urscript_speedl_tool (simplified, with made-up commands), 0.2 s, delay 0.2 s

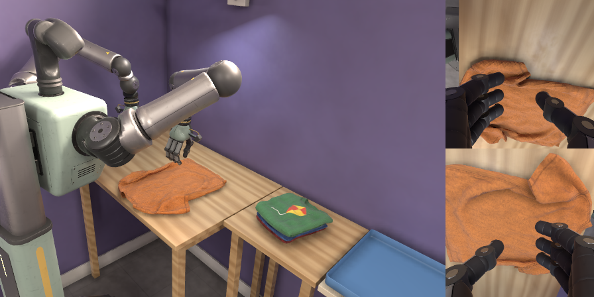R -130 613 1196, -7 100 5, -58 1 -82, 40, tips 0 -30 145, 23 28 147, 0 28 147, -23 28 147. L -340 612 1347, 7 100 -5, 57 0 82, 40, tips 0 29 145, 23 -28 147, 0 -28 147, -23 -28 147. Base. Camera 788, 3 43 90, 100 -6 0

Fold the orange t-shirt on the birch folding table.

right: speedl(in_tool([-0.020, -0.025, 0.010, 0.05, -0.01, 0.19]), a=5)
right: rq_move(179)
right: set_thumb([0.000, 0.000, 0.000])
right: set_index([0.000, 0.000, 0.000])
right: set_middle([0.000, 0.000, 0.000])
right: set_ring([0.000, 0.000, 0.000])
left: speedl(in_tool([-0.001, -0.002, 0.007, 0.04, 0.00, -0.15]), a=5)
left: rq_move(175)
left: set_thumb([0.000, 0.000, 0.000])
left: set_index([0.000, 0.000, 0.000])
left: set_middle([0.000, 0.000, 0.000])
left: set_ring([0.000, 0.000, 0.000])
set_base([0.002, 0.000, 0.00])
